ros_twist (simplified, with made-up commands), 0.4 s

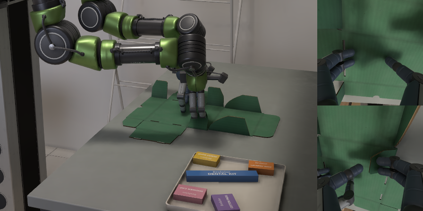R 511 -46 31, 8 20 -98, 10 -98 -19, 26, tips 0 -22 129, 12 20 130, -12 22 131. L 455 54 14, 5 0 -100, -7 -100 0, 62, tips 0 40 139, 12 -39 140, -12 -39 140. Base. Camera 701 -1410 558, -21 91 -35, 97 23 2

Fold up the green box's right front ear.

right_twist: {linear: {x: -0.002, y: -0.069, z: 0.018}, angular: {x: -0.14, y: 0.01, z: -0.32}}
right_gripper: {position: 0.025}
right_thumb: {thumb_x: 0.000, thumb_y: 0.000, thumb_z: 0.000}
right_index: {index_x: 0.000, index_y: 0.000, index_z: 0.000}
right_middle: {middle_x: 0.000, middle_y: -0.006, middle_z: -0.003}
left_twist: {linear: {x: -0.001, y: 0.000, z: 0.000}, angular: {x: 0.00, y: 0.00, z: 0.00}}
left_gripper: {position: 0.065}
left_thumb: {thumb_x: 0.000, thumb_y: 0.000, thumb_z: 0.000}
left_index: {index_x: 0.000, index_y: 0.000, index_z: 0.000}
left_middle: {middle_x: 0.000, middle_y: 0.000, middle_z: 0.000}
cmd_vel: {linear: {x: 0.000, y: 0.000}, angular: {z: 0.000}}
